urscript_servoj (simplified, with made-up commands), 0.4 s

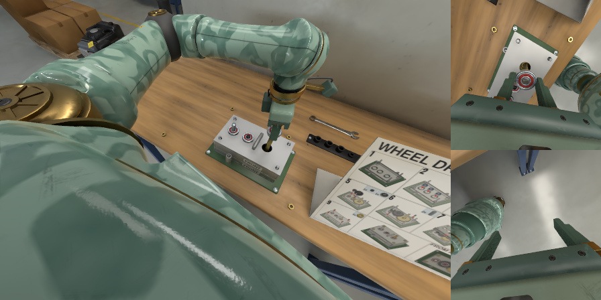R joints 170 38 108 132 29 10 -110, 120 -527 129, 0 -1 -100, 1 -100 1, 110. L joints 88 36 -81 119 121 -111 51, 401 104 193, 5 -10 -99, -92 -39 -1, 41. Torso joints 369. Base. Head 40 60. Camera 106 43 539, 38 32 -87, 64 -77 0
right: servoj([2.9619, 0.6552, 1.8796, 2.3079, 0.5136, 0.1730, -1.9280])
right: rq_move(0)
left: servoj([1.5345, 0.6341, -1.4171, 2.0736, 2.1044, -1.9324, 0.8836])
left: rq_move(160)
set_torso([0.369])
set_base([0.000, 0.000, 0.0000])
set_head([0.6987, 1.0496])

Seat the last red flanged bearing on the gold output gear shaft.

left: servoj([1.4993, 0.6320, -1.4237, 2.0703, 2.0578, -1.9162, 0.8710])
left: rq_move(183)
set_base([0.000, 0.000, -0.0001])
